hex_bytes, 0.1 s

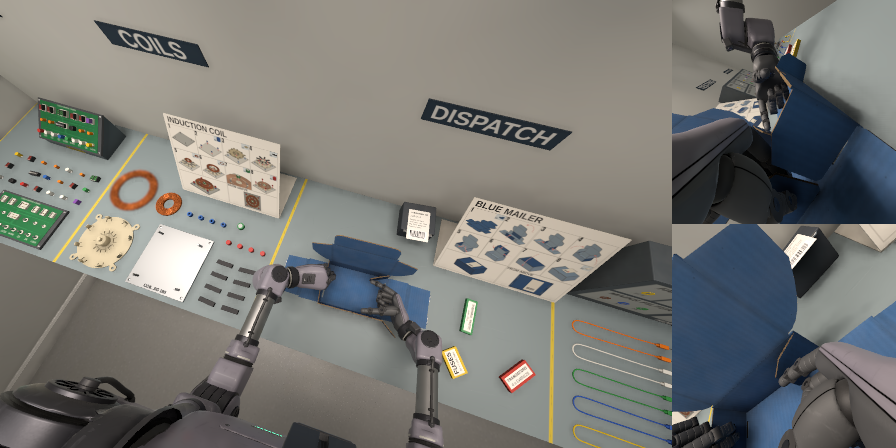R 110 864 86, -92 17 34, 38 45 81, 67, tips 15 -13 123, 25 96 127, 5 44 74, -11 40 66, -27 37 60. L -35 893 161, 34 83 44, -93 22 30, 0, tips 14 -42 123, 21 -53 125, 5 -55 124, -12 -43 56, -28 -40 51. Base. Camera 1788, 0 93 36, 100 0 0

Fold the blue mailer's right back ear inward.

7BA7BB77F8857617BF4A6800800800800800800800800800800800800800800800800800800800800800FFF800800800800800800800800800800800800800800800800800800
